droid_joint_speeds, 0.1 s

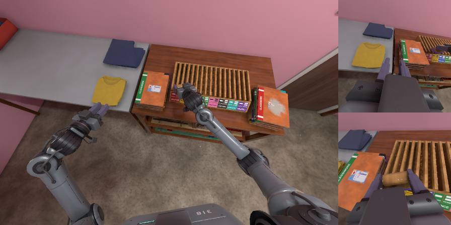R joints 16 22 -36 104 9 -59 31, 615 -141 162, 81 5 -58, 6 -100 0, 69. L joints -5 12 26 129 -68 -37 47, 495 273 255, 83 -34 -44, -37 -93 0, 28. Torso joints 462. Base. Camera 215 -8 789, 36 -5 -93, -14 -99 0

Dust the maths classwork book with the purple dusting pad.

[-0.06, 0.05, 0.04, 0.06, -0.04, -0.01, 0.01, 0.37, -0.05, -0.06, -0.02, 0.04, 0.03, -0.03, -0.03, 0.70, 0.000, -0.043, -0.054, -0.19]
